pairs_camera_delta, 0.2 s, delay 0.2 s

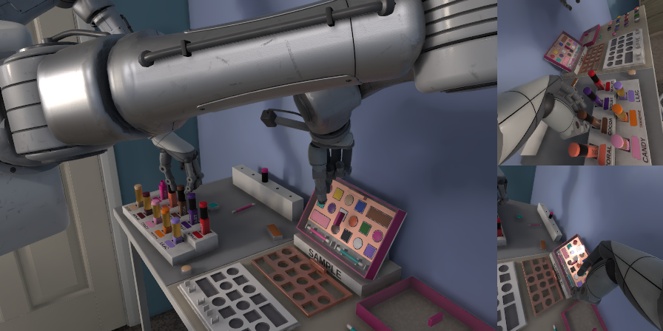R 138 46 809, 2 92 39, 37 -37 85, 14, tips 15 30 134, 17 72 136, 7 47 80, -11 43 71. L -174 55 1145, 3 92 39, -95 -10 30, 26, tips 15 -30 134, 26 -71 136, 7 -72 135, -11 -46 66. Camera 614, -3 -92 -39

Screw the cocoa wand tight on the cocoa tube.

R: position x=-2 y=-1 z=+0 grip=-1 thumb thumb_x=+0 thumb_y=+0 thumb_z=+0 index index_x=+0 index_y=-1 index_z=+0 middle middle_x=+0 middle_y=+0 middle_z=+0 ring ring_x=+0 ring_y=+0 ring_z=+0 | L: position x=-2 y=+0 z=+0 rotation rx=-1.2 ry=-38.6 rz=-16.6 grip=-1 thumb thumb_x=+0 thumb_y=-1 thumb_z=+0 index index_x=+0 index_y=+0 index_z=+0 middle middle_x=+0 middle_y=+1 middle_z=+0 ring ring_x=+0 ring_y=+2 ring_z=+5
